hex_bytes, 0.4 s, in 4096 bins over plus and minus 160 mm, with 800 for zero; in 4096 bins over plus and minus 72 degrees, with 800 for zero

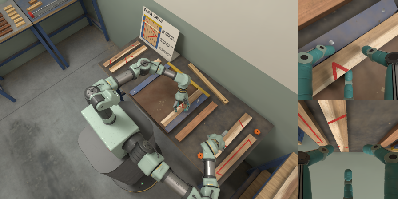R 353 1176 344, 51 74 45, -29 -34 89, 66, tips 0 -41 146, 35 21 147, -35 20 147. L 125 1262 593, -9 88 -46, -74 -37 -56, 62, tips 0 39 147, 34 -19 147, -35 -19 147. Base. Camera 2163, -7 88 47, 100 8 0

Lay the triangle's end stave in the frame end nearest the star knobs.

80080080080080080089680080080080080080080080080082489E6A680B73B7B193B80080080080080080080E7FF7FB800800800
